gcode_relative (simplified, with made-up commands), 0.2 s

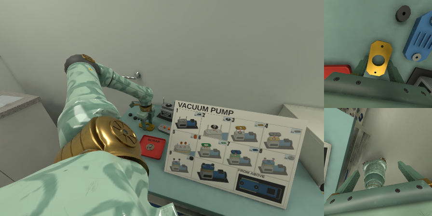R 448 -157 1022, 0 0 -100, 0 -100 0, 110. L 253 629 863, 0 1 -100, 80 60 0, 52. Base. Head 67 33. Camera 117 82 1354, 33 77 -55, 92 -39 0

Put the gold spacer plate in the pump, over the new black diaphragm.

T2 G91 G1 X1.0 Y0.5 Z15.6 A0.0 B0.0 C0.0 S43.6
